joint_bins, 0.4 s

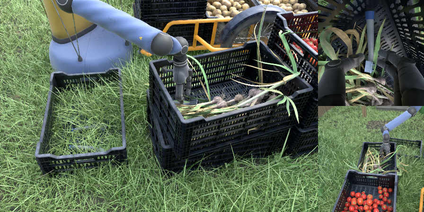R joints 32 15 -24 57 -60 -60 -36, 865 -200 337, 13 7 -99, -35 94 2, 36, tips 0 -30 176, 15 28 178, -15 28 178. Torso joints 564. Camera 1358 -1058 1251, -42 57 -71, 79 61 2

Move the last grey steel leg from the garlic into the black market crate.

122 133 122 131 156 153 113 60 128 128 128 128 128 128 128 128 128 128
